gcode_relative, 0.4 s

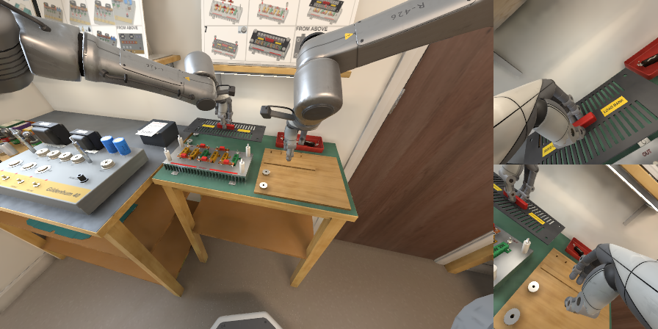R 533 -170 123, 0 0 -100, 95 -31 0, 32, tips 15 27 134, 26 75 135, 7 75 135, -11 44 71. L 744 25 115, 0 0 -100, -95 32 0, 9, tips 16 -36 134, 25 -62 136, 7 -62 135, -11 -45 62. Base. Head -5 41. Camera 140 -8 421, 75 -6 -65, -8 -100 0

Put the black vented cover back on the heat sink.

T1 G91 G1 X-0.1 Y0.5 Z0.1 A0.0 B0.0 C0.0 S31.9
T2 G91 G1 X-78.5 Y46.5 Z11.1 A0.4 B0.0 C0.5 S0.0
